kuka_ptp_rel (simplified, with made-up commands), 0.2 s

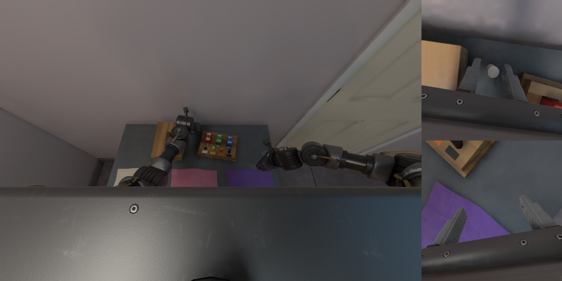R joints 34 54 -82 114 -29 -39 69, 375 -239 889, 30 30 -90, 71 -71 0, 88. L joints 19 -6 -19 64 10 -59 5, 597 115 833, 42 -4 -91, -9 -100 0, 36. Torso joints 945. Base. Head 0 63. Camera 113 0 1620, 45 0 -89, 0 -100 0

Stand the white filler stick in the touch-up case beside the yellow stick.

L: PTP_REL {A1 -0.07, A2 0.02, A3 -0.04, A4 0.05, A5 0.03, A6 0.00, A7 0.00}
L: GRIP(29.8)
